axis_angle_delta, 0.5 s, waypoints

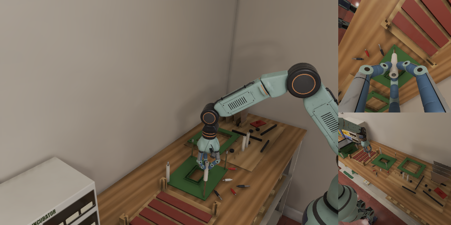R 504 147 1014, -1 -1 -100, 98 20 -1, 12, tips 0 -15 146, 12 6 146, -12 6 147. Base. Camera 68 1031 1739, 53 -73 -44, -80 -60 2

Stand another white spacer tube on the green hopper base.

position: 0.0 -0.1 -0.9; rotation: 0.00 0.00 -1.00 17.0; gripper: 0.0; thumb: 0.0 0.9 -0.4; index: -1.0 -0.6 -0.6; middle: 1.1 -0.7 -0.6
base: 0.0 0.0 0.0
